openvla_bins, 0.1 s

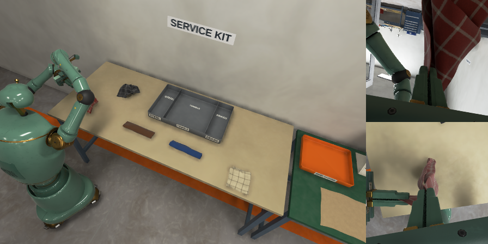R -704 -286 1396, 3 41 91, 93 32 -17, 2. L -768 -253 1457, 78 59 -21, 60 -60 52, 2. Base. Camera 1287, 7 -62 -78

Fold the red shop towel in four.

129 127 127 128 127 127 69 127 128 128 128 128 128 0 128 128 128
